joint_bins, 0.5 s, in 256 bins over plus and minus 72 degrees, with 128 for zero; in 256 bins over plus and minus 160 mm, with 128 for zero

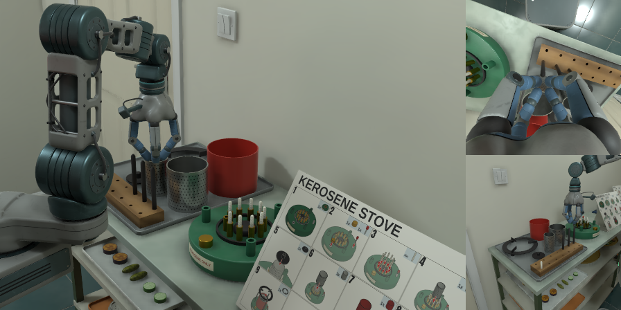R joints 56 -76 0 115 1 65 -32, 447 -38 181, 0 -1 -100, 64 77 0, 15, tips 0 -17 157, 17 0 157, 0 17 157, -17 0 158. Torso joints 577. Camera -439 -1031 752, 70 59 -40, 65 -76 2

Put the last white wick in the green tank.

102 124 135 118 128 130 158 23 128 128 128 128 128 128 128 128 128 128 128 128 128
